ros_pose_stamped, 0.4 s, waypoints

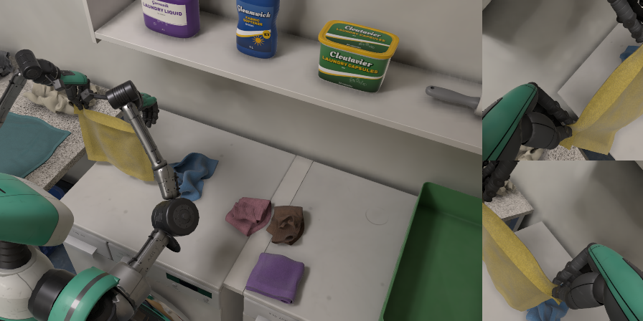R 599 1 1110, 1 0 -100, 94 33 1, 0, tips 15 37 125, 21 52 126, 3 50 126, -13 47 122, -28 49 109. L 596 200 1111, 1 0 -100, -96 29 -2, 0, tips 14 -38 125, 22 -52 126, 1 -50 126, -13 -47 121, -27 -49 109. Base. Camera -224 -719 2066, 62 30 -72, 44 -90 0
right_pose: {position: {x: 0.5986, y: 0.0010, z: 1.1097}, orientation: {x: 0.579, y: 0.815, z: 0.004, w: 0.005}}
right_gripper: {position: 0.0000}
right_thumb: {thumb_x: 0.0152, thumb_y: 0.0373, thumb_z: 0.1254}
right_index: {index_x: 0.0214, index_y: 0.0516, index_z: 0.1261}
right_middle: {middle_x: 0.0034, middle_y: 0.0501, middle_z: 0.1256}
right_ring: {ring_x: -0.0126, ring_y: 0.0471, ring_z: 0.1218}
right_little: {little_x: -0.0276, little_y: 0.0490, little_z: 0.1090}
left_pose: {position: {x: 0.5961, y: 0.2003, z: 1.1105}, orientation: {x: -0.597, y: 0.802, z: -0.006, w: 0.004}}
left_gripper: {position: 0.0000}
left_thumb: {thumb_x: 0.0136, thumb_y: -0.0380, thumb_z: 0.1250}
left_index: {index_x: 0.0218, index_y: -0.0519, index_z: 0.1261}
left_middle: {middle_x: 0.0015, middle_y: -0.0499, middle_z: 0.1262}
left_ring: {ring_x: -0.0127, ring_y: -0.0469, ring_z: 0.1214}
left_little: {little_x: -0.0270, little_y: -0.0494, little_z: 0.1094}
base: {forward: 0.0000, left: 0.0000, turn_left: 0.000}

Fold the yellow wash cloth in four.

right_pose: {position: {x: 0.6011, y: 0.0008, z: 1.1182}, orientation: {x: 0.579, y: 0.815, z: 0.001, w: 0.002}}
right_thumb: {thumb_x: 0.0209, thumb_y: 0.0803, thumb_z: 0.1017}
right_index: {index_x: 0.0185, index_y: 0.0271, index_z: 0.1139}
right_middle: {middle_x: 0.0046, middle_y: 0.0390, middle_z: 0.1196}
right_ring: {ring_x: -0.0126, ring_y: 0.0478, ring_z: 0.1218}
right_little: {little_x: -0.0275, little_y: 0.0492, little_z: 0.1087}
left_pose: {position: {x: 0.5996, y: 0.2002, z: 1.1195}, orientation: {x: -0.597, y: 0.802, z: -0.001, w: 0.001}}
left_thumb: {thumb_x: 0.0201, thumb_y: -0.0796, thumb_z: 0.1028}
left_index: {index_x: 0.0182, index_y: -0.0257, index_z: 0.1130}
left_middle: {middle_x: 0.0054, middle_y: -0.0373, middle_z: 0.1196}
left_ring: {ring_x: -0.0127, ring_y: -0.0473, ring_z: 0.1216}
base: {forward: 0.0000, left: -0.0002, turn_left: 0.000}
